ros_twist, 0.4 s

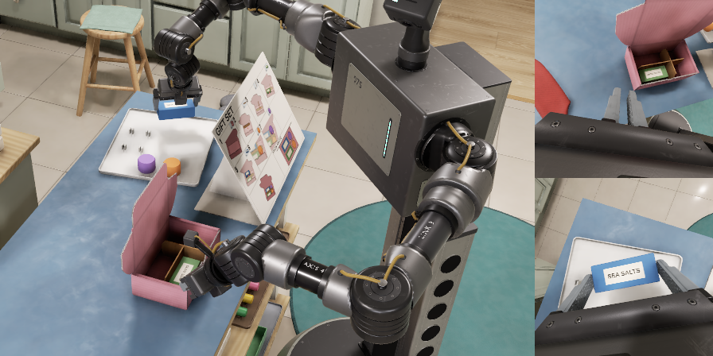R 366 -651 95, -8 -48 -87, -99 16 0, 106. L 603 103 177, 25 -59 -77, -92 -39 0, 13. Base. Camera 1001 1154 1365, -37 -69 -62, -91 42 7

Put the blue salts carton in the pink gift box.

right_twist: {linear: {x: 0.141, y: 0.112, z: 0.157}, angular: {x: 0.13, y: 0.04, z: 0.18}}
right_gripper: {position: 0.101}
left_twist: {linear: {x: 0.000, y: 0.000, z: 0.000}, angular: {x: 0.00, y: 0.00, z: 0.00}}
left_gripper: {position: 0.013}
cmd_vel: {linear: {x: 0.000, y: 0.000}, angular: {z: 0.000}}
